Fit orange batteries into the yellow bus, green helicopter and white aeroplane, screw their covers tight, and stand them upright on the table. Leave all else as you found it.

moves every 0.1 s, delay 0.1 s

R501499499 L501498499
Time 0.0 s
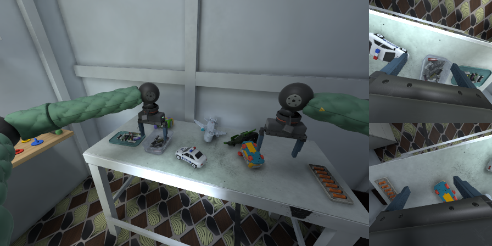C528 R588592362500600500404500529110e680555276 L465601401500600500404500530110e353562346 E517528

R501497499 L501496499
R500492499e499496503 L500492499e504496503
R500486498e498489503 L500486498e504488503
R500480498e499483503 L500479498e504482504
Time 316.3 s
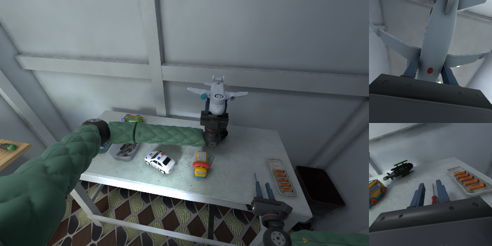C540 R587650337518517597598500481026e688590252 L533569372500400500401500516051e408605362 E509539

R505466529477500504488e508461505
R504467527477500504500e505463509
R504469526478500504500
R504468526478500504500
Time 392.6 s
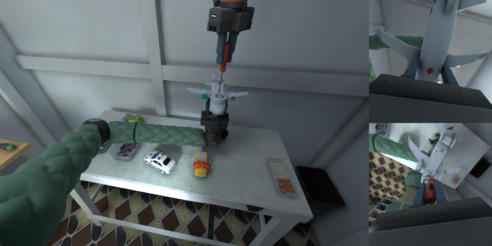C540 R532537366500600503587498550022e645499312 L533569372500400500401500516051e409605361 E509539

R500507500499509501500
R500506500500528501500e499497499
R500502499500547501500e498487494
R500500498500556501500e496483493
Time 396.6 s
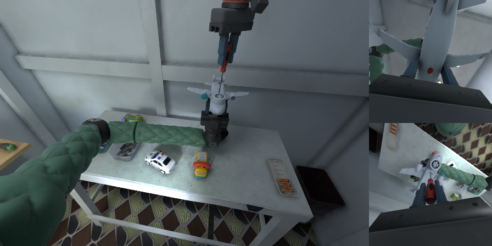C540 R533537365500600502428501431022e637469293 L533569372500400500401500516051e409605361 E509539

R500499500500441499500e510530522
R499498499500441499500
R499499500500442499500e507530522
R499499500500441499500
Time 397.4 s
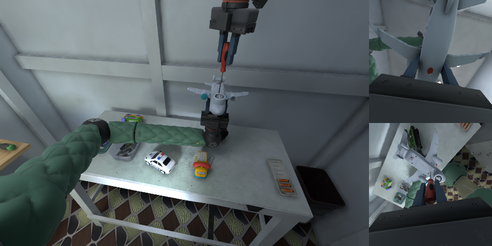C540 R533537366500600502579501438022e644489305 L533569372500400500401500516051e409605361 E509539

R498498499501446499500e500520514
R498499500500444499500e501525517
R498499499500442499500e500526518
R497499499500447499500
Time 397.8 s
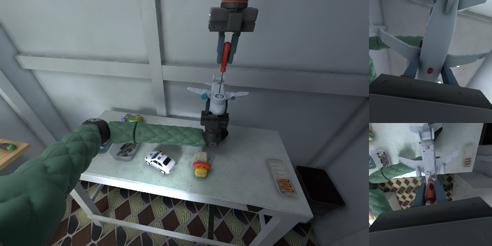C540 R532537366500600502598500517022e645497311 L533569372500400500401500516051e409605361 E509539

R498498498500465499500e499517511
R499499498500483500500
R499498498500494500500
hold
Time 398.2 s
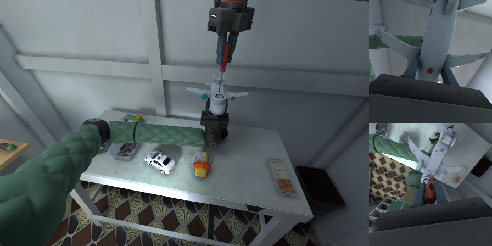C540 R532537366499600502587500550022e645501312 L533569372500400500401500516051e409605361 E509539

hold
hold
R499500499501503500500
R499501499501506500500
R499503498501507500500
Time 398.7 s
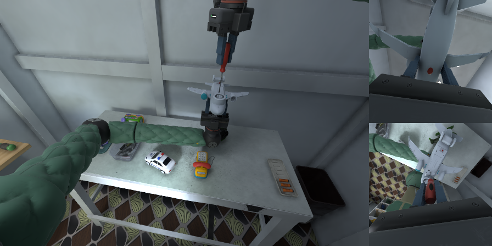C540 R532538366500600502588499547022e645501312 L533569372500400500401500516051e409605361 E509539

R499505498501510500500
R500504499500528501500e499495498
R501502499500547501500e498486494
R501501498500556501500e497484493
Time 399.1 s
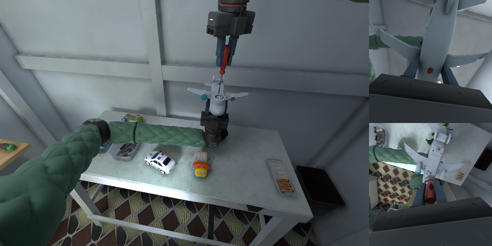C540 R532539366499600503599500517022e645497310 L533570372500400500401500516051e409605361 E509539

R500501498500558501500e496484493
R500501498500558501500e495483492
R500501498500559502500e494482492
R500502498500558502500e494482492
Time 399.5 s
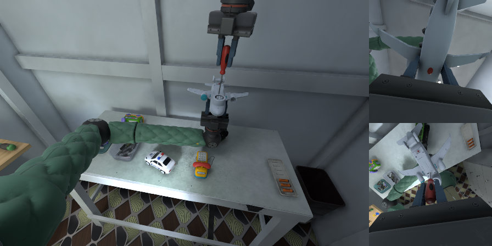C540 R533539366500600503578502437022e644488304 L533569372500400500401500516051e409605361 E509539

R500502497500559502500e492480491
R500502497500559502500
R499501497500559502500e489480491
R499501497499559502500e487477491
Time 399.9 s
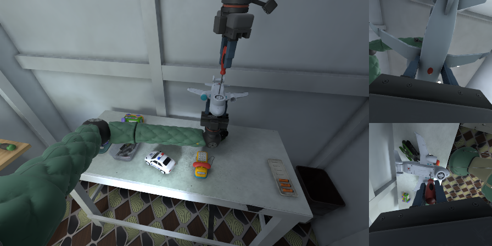C540 R533539366499600503501503400022e641477298 L533570372500400500401500516051e409605361 E509539

R498501497499558501500
R498502497500558501500e484478491
R498502497500560502500e481475489
R497501497500559502500e480474489
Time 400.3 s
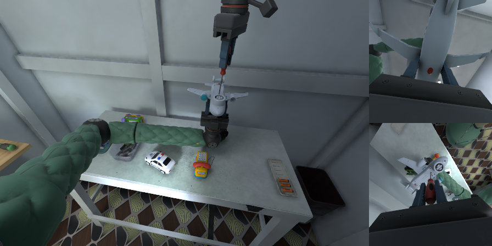C540 R533539365500600503424502434022e635465291 L533570372500400500401500516051e409605361 E509539

R497501498500558502500e477475490
R497502498500560502500e474475490
R497502499500560502500e472475489
R498501499500558502500e470475489
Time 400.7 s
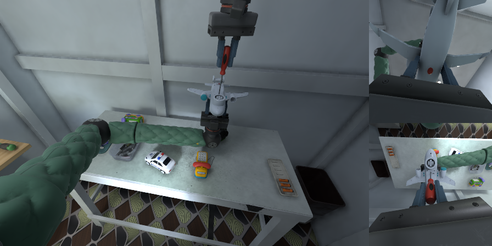C540 R532539365500600503401500515022e625453283 L533570372500400500401500517051e409605361 E509539

R498501500500559502500e466474488
R498501500500558502500e463474488
R498502500500556502500
R499501499501534501500
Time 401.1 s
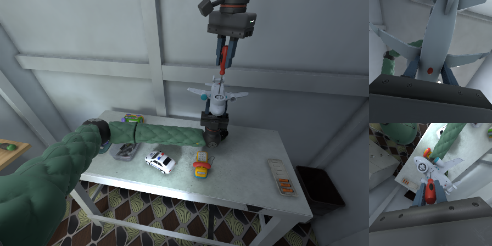C540 R532539365500600503447498585022e612441274 L533570372500400500401500516051e409605361 E509539

Re487496503
R501502499500502500500
hold
R500501498
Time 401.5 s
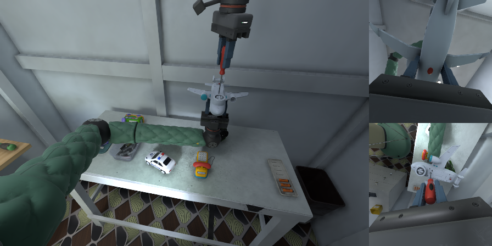C540 R532539366500600503466497594022e609439273 L533570372500400500401500516051e410605362 E509539

R500497498e504507510
R499492497500497500500e513513514
R500493498500481500500e526523523
R501497498500465499500e530528527
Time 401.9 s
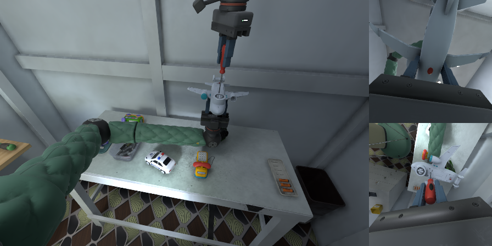C540 R531537365500600503461497592022e615443275 L533569372500400500401500516051e410605362 E509539

R502499498500454499500e530530528
R502499498500447499500e529532528
R501498497500443498500
R501499497500441498500e524535528
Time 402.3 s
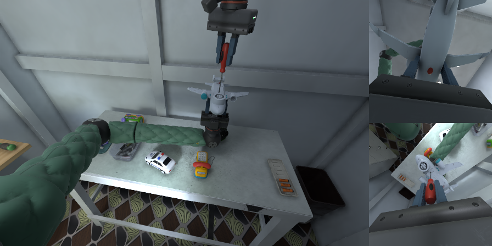C540 R532538365500600503410498545022e628455284 L533569372500400500401500516051e409605361 E509539

R501499498500441498500e521533526
R500498499500442498500e518533526
R500498499500442498500e516533525
R501499500500441498500e514533524
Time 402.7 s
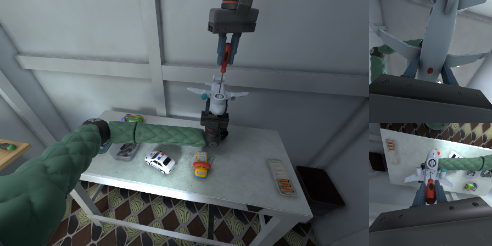C540 R533537365500600503409501459022e636468292 L533569372500400500401500516051e409605361 E509539

R500499500500441498500e512531523
R500499500500441498500e510531523
R500499500500442498500e508530522
R499499500500442498500e506529521
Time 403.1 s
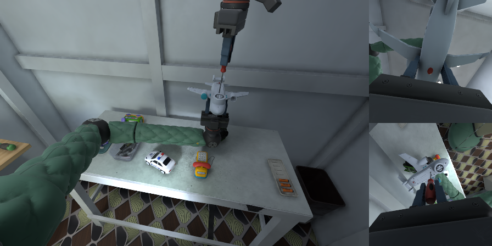C540 R533537365500600503473503404022e642480299 L533569372500400500401500516051e409605361 E509539

R498499500500442498500e505528520
R498499500500441498500e504528520
R498498500500443499500e502522516
R498498500500448499500e500516512
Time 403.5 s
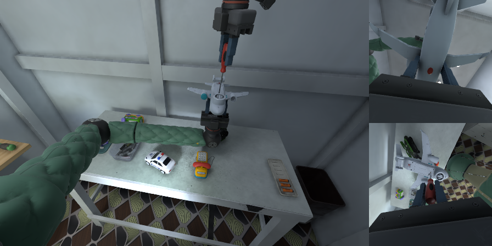C540 R533538366500600503556502417022e644489305 L533569372500400500401500516051e409605361 E509539

R498498499500449498500e500517513
R498499499501447498500e499522516
R497499499500443498500e500525517
R498499499500442498500e499526517
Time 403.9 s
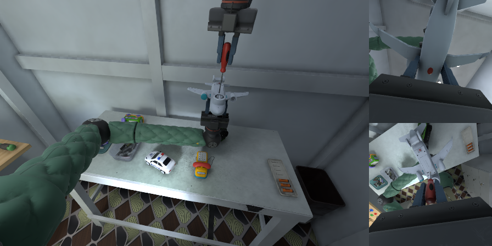C540 R532538366500600503598501481022e645496310 L533569372500400500401500516051e409605361 E509539

R498499499500444499500e499525516
R498499499500462499500
R498498498500481499500
hold
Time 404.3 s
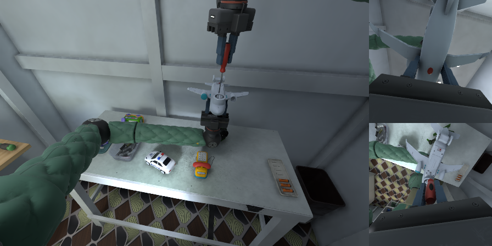C540 R532538366500600503588499547022e645502313 L533569372500400500401500516051e409605361 E509539

hold
R499499499500500500500
hold
hold
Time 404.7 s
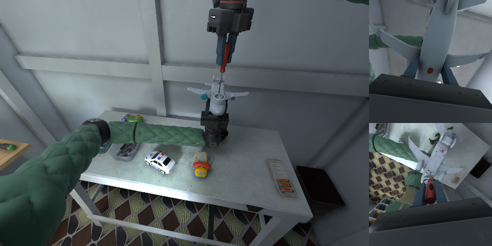C540 R532538366500600503587499550022e645502313 L533569372500400500401500516051e409605361 E509539

hold
R500503499500503500500
R500507499500509501500
R500505499500527501500e500497498
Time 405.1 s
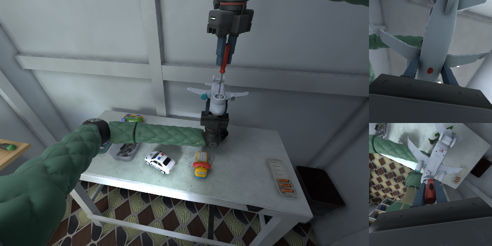C540 R532539366500600503590499545022e645503313 L533569372500400500401500516051e409605361 E509539

R501501499500546501500e498487494
R500500498500556501500e498484492
R500500498500557501500e497484493
R500500498500559501500e496483492
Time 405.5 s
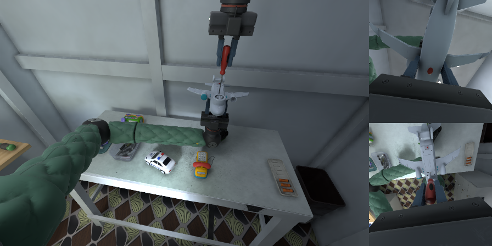C540 R533539366500600502596501471022e645495308 L533569372500400500401500516051e409605361 E509539

R501500498500560502500e496482491
R501501498500559502500
R500500497500559501500e493481492
R499501497500558501500e490478491
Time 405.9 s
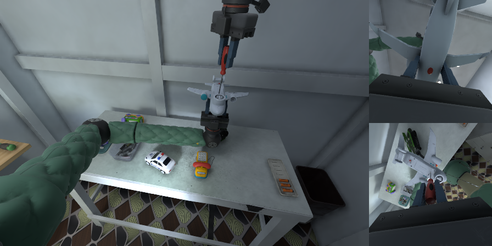C540 R533540366499600503537503407022e643485302 L533569372500400500401500516051e409605361 E509539

R499500497500558501500
R499500497500559501500e489479491
R499501497500559501500e487477490
R498500497500559501500e485476490
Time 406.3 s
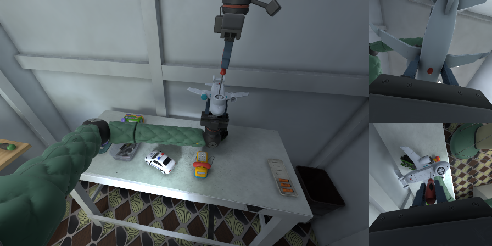C540 R533539365499600503453502412022e640474296 L533569372500400500401500516051e409605361 E509539

R498500497499559501500e483476491
R498500498499559502500e481475490
R497501498500558502500
R497501498500558501500e476475490
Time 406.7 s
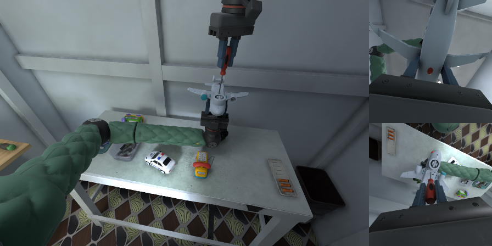C540 R533540365499600503402500481022e633462289 L533569372500400500401500516051e409605361 E509539

R497500499499558501500e472473489
R497500499499559502500e470473488
R497500499500559501500
R498501499500559501500e465474488
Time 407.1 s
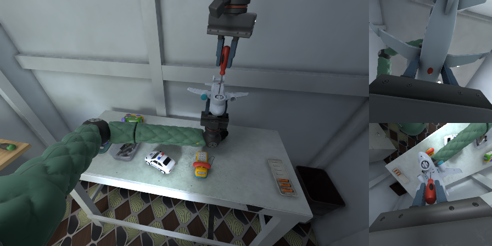C540 R532539365500600503422498563022e621449280 L533569372500400500401500516051e409605361 E509539

R498500500500556501500
R499496499500538501500
R499492498500511500500e499503507
R501493498500486500500e521520520
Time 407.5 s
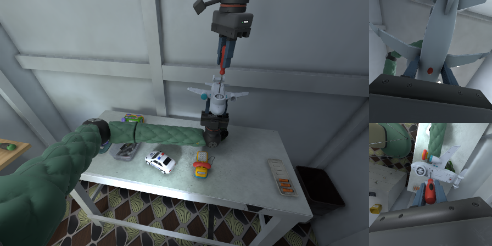C540 R532538366500600503465497594022e614442275 L533569372499400500401501516051e410605362 E509539

R502497499500467500500e529528526
R503499499500457499500
R501498497500449498500e526531527
R500498496500444498500e525532526
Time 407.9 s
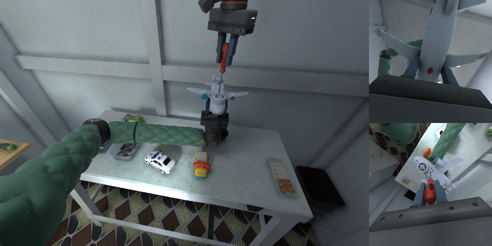C540 R532538365500600503418498557022e625453283 L533569372500400500401500516051e409605361 E509539

R500499497500442499500e523534527
R501499498500442499500e521534526
R501499499500442498500
R501499500501442498500e515532525
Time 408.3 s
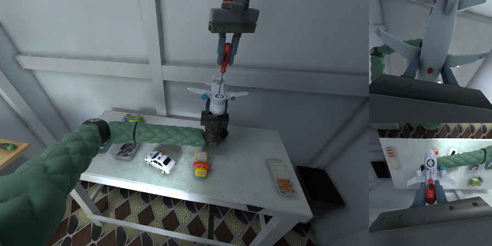C540 R533538365500600503404500474022e636466291 L533569372500400500401500516051e409605362 E509539

R501499500500442499500e513531522
R500498499500442498500
R500498499500442498500e509531522
R499498500500441498500e507528521
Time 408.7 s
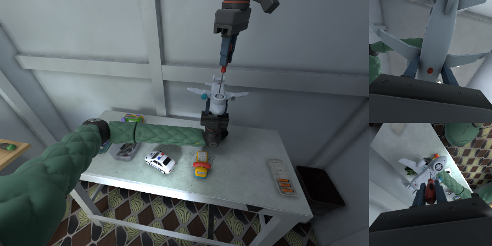C540 R533537365500600503458502409022e641478298 L533569372500400500401500516051e409605361 E509539

R499499501501441499500e506528520
R499499501501442499500
R499499500500446498500e503526518
R498499500500450498500e499517514
